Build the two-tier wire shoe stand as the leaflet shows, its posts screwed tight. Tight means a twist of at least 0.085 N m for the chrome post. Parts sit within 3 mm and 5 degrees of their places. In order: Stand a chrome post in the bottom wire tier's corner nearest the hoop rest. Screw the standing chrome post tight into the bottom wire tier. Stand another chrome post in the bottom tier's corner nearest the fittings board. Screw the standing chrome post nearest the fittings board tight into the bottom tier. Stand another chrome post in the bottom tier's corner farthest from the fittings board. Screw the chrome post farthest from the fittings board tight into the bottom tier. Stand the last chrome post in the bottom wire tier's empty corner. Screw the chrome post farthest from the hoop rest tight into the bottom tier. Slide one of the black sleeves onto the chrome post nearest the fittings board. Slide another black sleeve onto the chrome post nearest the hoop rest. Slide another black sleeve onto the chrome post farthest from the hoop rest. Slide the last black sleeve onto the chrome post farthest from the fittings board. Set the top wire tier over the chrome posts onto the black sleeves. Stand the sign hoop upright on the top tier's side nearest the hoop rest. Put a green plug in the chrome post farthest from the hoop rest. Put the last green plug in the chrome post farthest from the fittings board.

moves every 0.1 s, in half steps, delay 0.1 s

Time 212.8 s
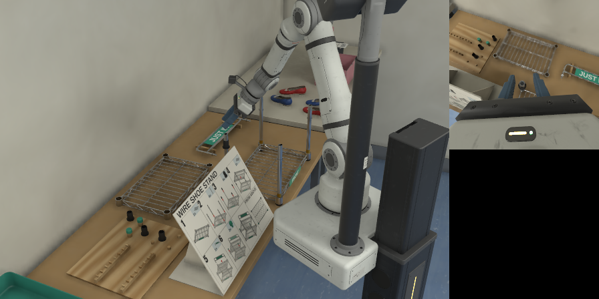C531 R487723677435576507499491600038e555610617

R407474477513466506500
R419514447504466501500
R433550426497466497500
R447564418493468494500
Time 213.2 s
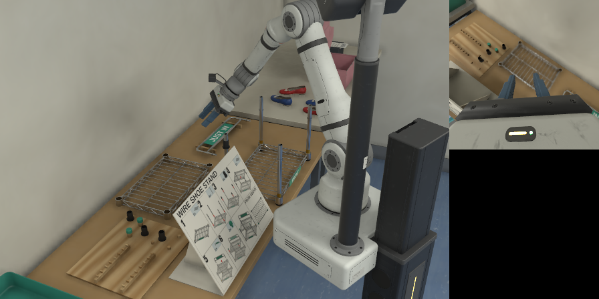C531 R469721670433574495475484596038e548612617

R456570418491470494500
R458572416491472494500
R456572416491470494500
R458572418491470494500
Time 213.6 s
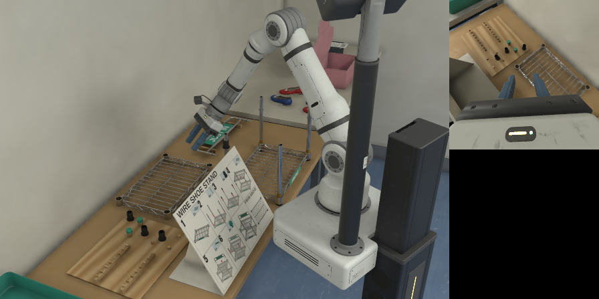C531 R459737652439576477454491589038e537619620

R458570418493470494500
R458570418495470495500
R458570418495470497500
R459572419495470497500
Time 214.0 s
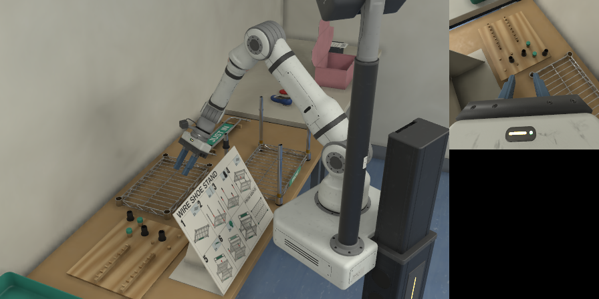C531 R450752634450577461435497576038e523629621

R459570421494470498500
R457570420496470499500
R462572426498472499500
R467576435498476501500
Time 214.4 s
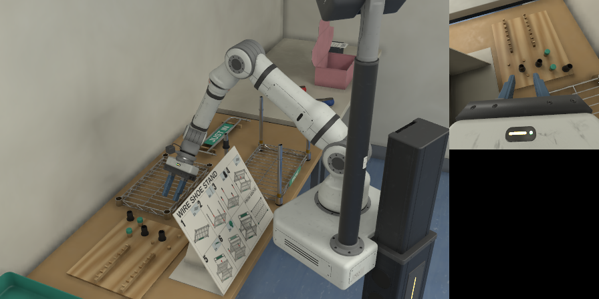C531 R441767617462576448420501560038e508642620

R476570456498484501500
R489560478500492500500
R497540495
R500518500
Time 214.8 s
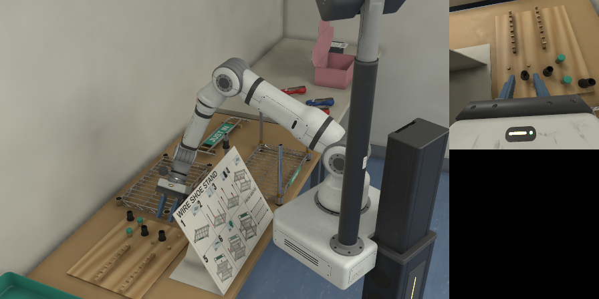C531 R437781609467576444414501551038e499655618

hold
hold
R502500501
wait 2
R493512488
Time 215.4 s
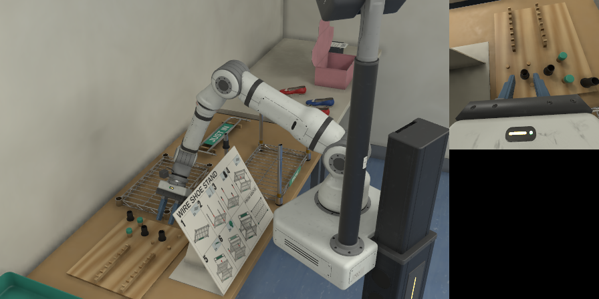C531 R437783609467576444414501552038e498657618

R486528476
R484536473
R491536481
R494534490499500502500
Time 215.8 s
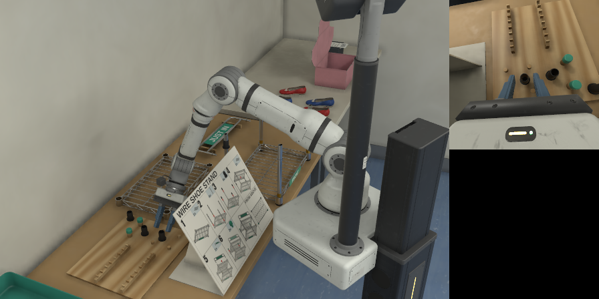C531 R435789605467576444414501551038e495661616

R496530493
R497518495
hold
hold
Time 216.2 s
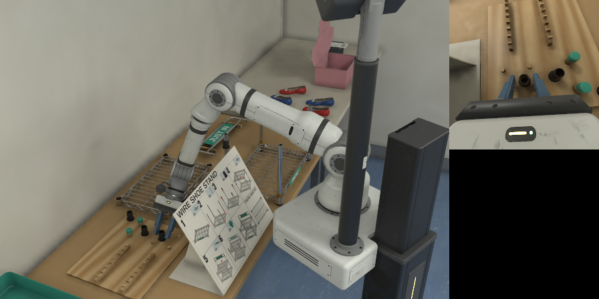C531 R434794603467576444414500551038e493666616

hold
R500500500500500500477
hold
hold
hold
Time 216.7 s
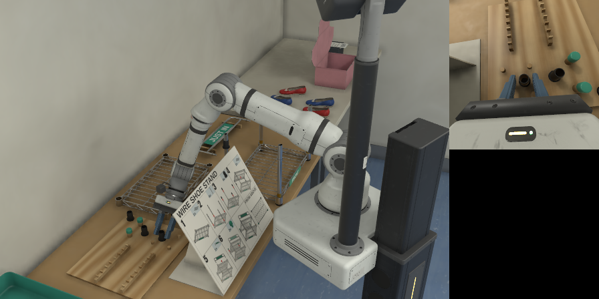C531 R434794603467576444414500551031e493666616

hold
hold
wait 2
R500474500
R500448500
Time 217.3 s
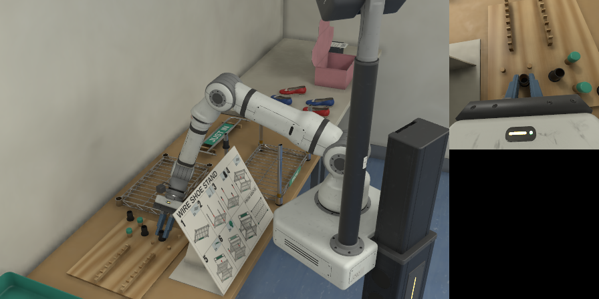C531 R434794603467576444414500551020e493666616

R506428510501504498500
R510422523501508498500
R520426549501516496500
R530434572500524494500
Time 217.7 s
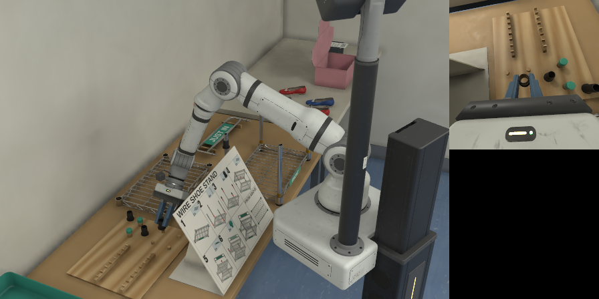C531 R435780606465576445416501554020e497655615

R535438586502530494500
R535440588501530496500
R535440586503530497500
R535440586503530497500
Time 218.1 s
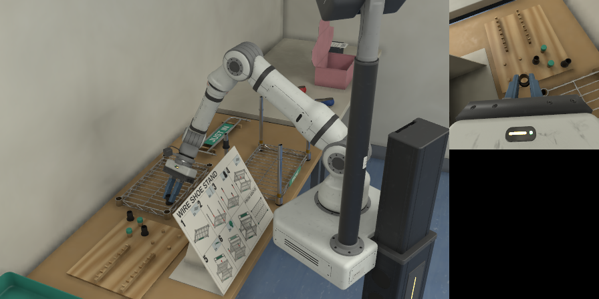C531 R441767623458578453428503570020e509643621

R535440588502530499500
R535442588504530499500
R535440588504530499500
R535440588504530501500
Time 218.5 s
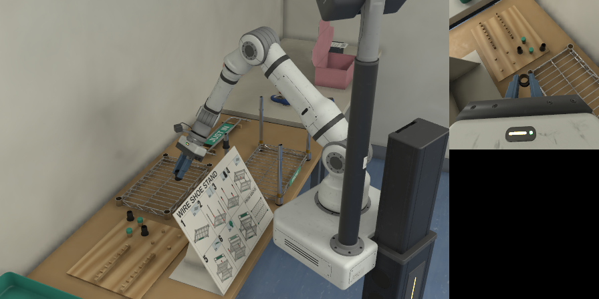C531 R449754642450579465446502584020e520633624

R535440588506530502500
R535442588506530502500
R539442589504530501500
R542446590503530503500
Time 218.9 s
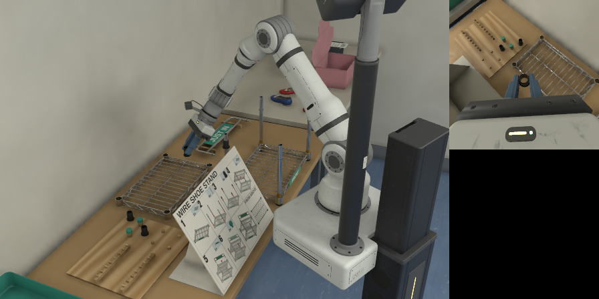C531 R456741660443580480465499594020e531625625

R549450589503530503500
R553454589504532501500
R557458588504532501500
R559462588502532501500
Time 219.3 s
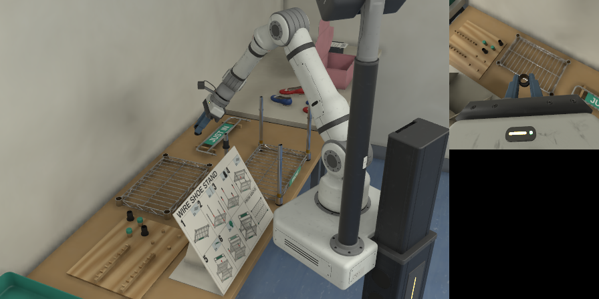C531 R466731680439579495487496599020e541621626

R564468587501532502500
R568474586501534502500
R573478584499534502500
R577482583500532500500
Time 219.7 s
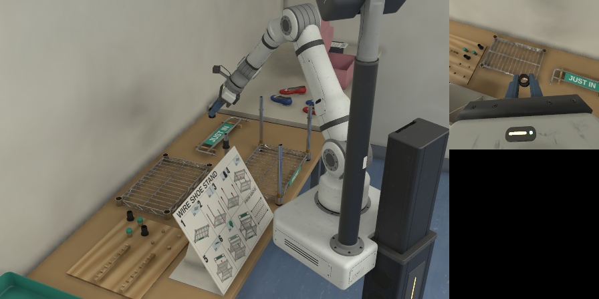C531 R477724696438578509508495600020e549618627

R580488581500532500500
R581492577498532501500
R583496576498532501500
R585498576498532501500
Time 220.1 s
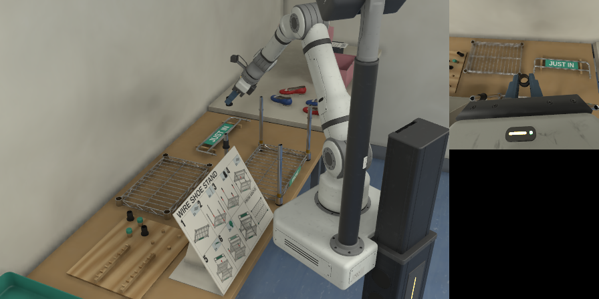C531 R496721715442578524534497594020e556619631

R586500574499532502500
R586500573499532502500
R586498573499532502500
R586500573501530504500
